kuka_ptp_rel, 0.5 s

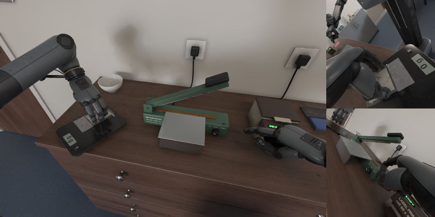R joints -36 91 18 127 -51 18 129, 448 -205 937, 31 30 -90, 67 61 43, 0, tips 35 77 94, 29 110 121, 6 40 65, -13 37 59. L joints 40 77 -26 91 122 -106 -91, 485 365 919, -1 -1 -100, 49 87 -1, 50, tips 16 -14 124, 26 -79 125, 6 -83 124, -15 -76 121. Torso joints 562. Camera 132 18 1324, 73 16 -67, 22 -98 0

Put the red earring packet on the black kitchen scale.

R: PTP_REL {A1 0.05, A2 0.05, A3 -0.05, A4 0.00, A5 0.02, A6 -0.03, A7 0.01}
L: PTP_REL {A1 -1.23, A2 -1.00, A3 -0.59, A4 -0.39, A5 -1.56, A6 1.13, A7 -1.32}
L: GRIP(35.4)
